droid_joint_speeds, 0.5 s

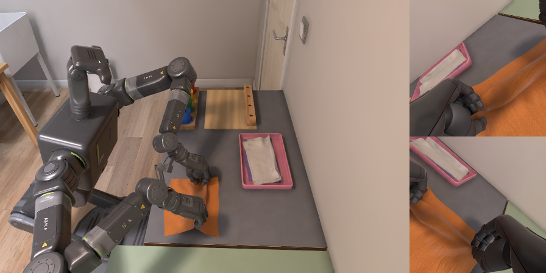R joints 111 66 -90 126 68 -66 54, 496 -212 61, 1 6 -100, 97 23 2, 0, tips 15 46 121, 21 59 125, 4 57 124, -13 54 122, -27 56 109. L joints 125 10 -112 114 63 -78 117, 484 -27 15, 4 -3 -100, -99 -11 -4, 15, tips 15 -34 123, 21 -64 125, 5 -64 125, -12 -63 122, -28 -64 109. Torso joints 135. Base. Camera 633 -726 891, -12 73 -67, 99 14 -4

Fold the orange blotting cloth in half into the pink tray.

[0.00, 0.00, 0.00, 0.00, 0.00, 0.00, 0.00, 1.00, 0.000, 0.000, 0.000, 0.000, 0.000, 0.000, 0.000, 0.000, 0.000, 0.000, 0.000, 0.000, 0.000, 0.000, 0.000, 0.00, 0.00, 0.00, 0.01, 0.00, 0.00, 0.00, 1.00, 0.001, -0.019, -0.006, 0.000, 0.013, -0.002, 0.000, 0.010, -0.004, 0.000, 0.004, 0.000, 0.000, 0.004, 0.000, 0.000, 0.000, 0.000, 0.000]
